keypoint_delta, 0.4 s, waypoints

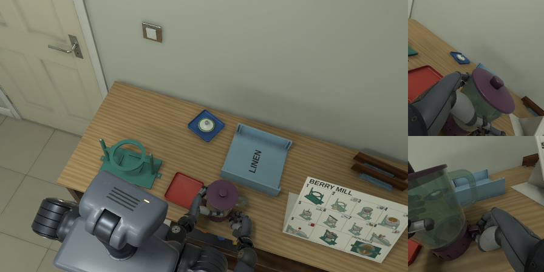R 222 1381 431, -53 65 55, 71 -1 70, 0, tips 13 45 120, 16 64 124, 6 45 62, -10 43 56, -22 42 51. L 153 1274 464, 92 29 25, 26 0 -97, 96, tips 16 10 123, 21 -111 121, 4 -109 124, -13 -106 122, -28 -104 103. Base. Camera 1399, 7 85 51, 100 -8 0

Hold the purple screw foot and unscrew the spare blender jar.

R500500499501501500501501500t510536475i513446460m500500500r500499500l500500500 L501501501501501502499500502t500502500i500498498m500498499r500497498l500498498 B500500500
